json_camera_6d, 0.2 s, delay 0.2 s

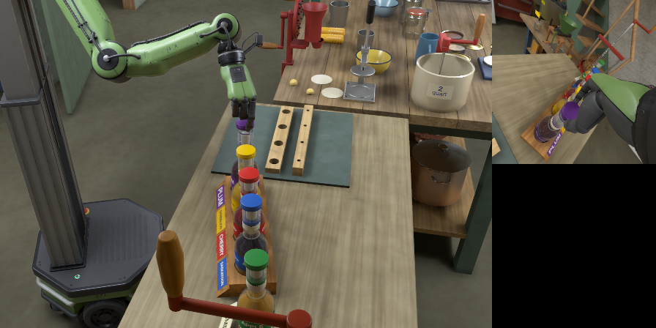R -2 -105 1305, 1 81 59, 27 57 -78, 25, tips 15 19 124, 14 74 125, 6 45 63, -10 42 56. Base. Camera 941, -1 -81 -59
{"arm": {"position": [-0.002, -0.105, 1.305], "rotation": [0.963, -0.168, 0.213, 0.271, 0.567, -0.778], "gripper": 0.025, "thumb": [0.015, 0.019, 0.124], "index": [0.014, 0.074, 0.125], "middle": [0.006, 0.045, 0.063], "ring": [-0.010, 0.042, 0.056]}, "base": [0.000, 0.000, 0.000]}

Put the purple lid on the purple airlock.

{"arm": {"position": [-0.001, -0.102, 1.309], "rotation": [0.957, -0.179, 0.226, 0.288, 0.564, -0.774], "gripper": 0.010, "thumb": [0.016, 0.034, 0.121], "index": [0.017, 0.058, 0.122], "middle": [0.006, 0.045, 0.063], "ring": [-0.010, 0.042, 0.056]}, "base": [0.000, 0.000, 0.000]}
